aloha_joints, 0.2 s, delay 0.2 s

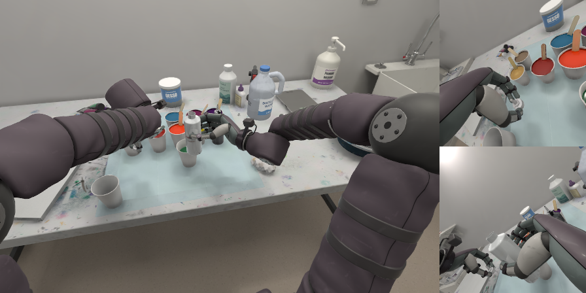R joints 13 10 -8 116 105 49 -61, 599 -170 202, 37 92 -14, 93 -37 6, 44, tips 15 10 140, 21 69 140, 4 69 140, -12 67 136, -27 66 121. L joints -42 33 -13 95 -53 49 80, 659 15 142, 0 0 -100, -94 -35 0, 19, tips 16 -25 139, 24 -60 140, 7 -59 140, -9 -37 58, -23 -35 52. Torso joints 372. Camera 50 -33 624, 69 -28 -66, -38 -93 0
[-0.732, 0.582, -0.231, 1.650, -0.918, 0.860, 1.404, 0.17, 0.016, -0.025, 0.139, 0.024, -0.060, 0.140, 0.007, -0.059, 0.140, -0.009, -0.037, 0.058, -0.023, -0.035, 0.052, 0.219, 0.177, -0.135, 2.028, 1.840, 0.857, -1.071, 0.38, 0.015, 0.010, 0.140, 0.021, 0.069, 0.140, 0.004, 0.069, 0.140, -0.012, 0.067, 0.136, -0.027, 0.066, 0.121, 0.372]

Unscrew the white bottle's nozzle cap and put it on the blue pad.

[-0.671, 0.627, -0.314, 1.870, -1.132, 0.430, 1.402, 0.03, 0.016, -0.041, 0.135, 0.022, -0.053, 0.138, 0.006, -0.050, 0.137, -0.009, -0.037, 0.058, -0.023, -0.035, 0.052, 0.219, 0.178, -0.134, 2.028, 1.842, 0.857, -1.072, 0.25, 0.015, 0.029, 0.137, 0.020, 0.058, 0.138, 0.004, 0.063, 0.139, -0.012, 0.064, 0.135, -0.027, 0.066, 0.121, 0.372]
